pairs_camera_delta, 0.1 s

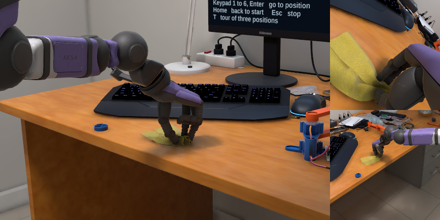R 37 57 1166, 11 96 25, 81 -23 54, 15, tips 15 30 120, 24 59 122, 6 60 122, -8 30 73, -17 31 64. Camera 368, -3 -97 -26

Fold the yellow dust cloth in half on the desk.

position x=-3 y=+3 z=-2 rotation rx=-0.1 ry=+0.0 rz=+0.0 grip=+5 thumb thumb_x=+0 thumb_y=-5 thumb_z=+2 index index_x=+0 index_y=+1 index_z=+1 middle middle_x=+0 middle_y=+0 middle_z=+0 ring ring_x=+0 ring_y=+0 ring_z=+1 little little_x=+0 little_y=+1 little_z=+3
